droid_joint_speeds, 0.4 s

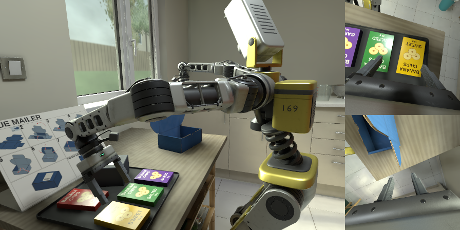R joints 108 26 -107 47 -71 98 -72, 577 -258 232, -7 0 -100, 100 4 -7, 46. L joints 105 76 -126 75 -72 101 13, 306 506 74, -50 -17 -85, -30 95 -2, 104. Torso joints 379. Base. Camera -179 835 403, 61 -77 -20, -79 -62 -3

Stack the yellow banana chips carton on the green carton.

[0.00, 0.00, 0.00, 0.00, 0.00, 0.00, 0.00, 0.58, -0.09, -0.06, -0.02, -0.27, 0.02, 0.07, -0.20, 0.06, 0.000, 0.000, 0.000, 0.000]
